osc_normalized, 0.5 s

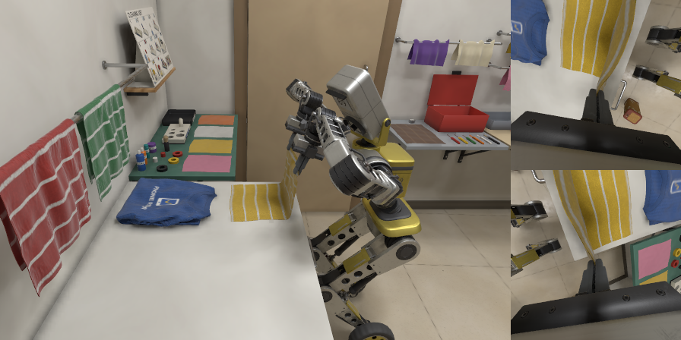R 311 -89 975, 34 -1 -94, 94 -2 34, 2. L 317 109 976, 34 -1 -94, -94 2 -34, 2. Base. Camera 532 1110 1526, -6 -88 -48, -100 6 2

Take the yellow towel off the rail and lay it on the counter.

[0.328, 0.008, -0.058, 0.001, 0.134, 0.001, 1.00, 0.330, 0.001, -0.061, 0.006, 0.127, -0.001, 1.00, 0.000, 0.000, 0.000]
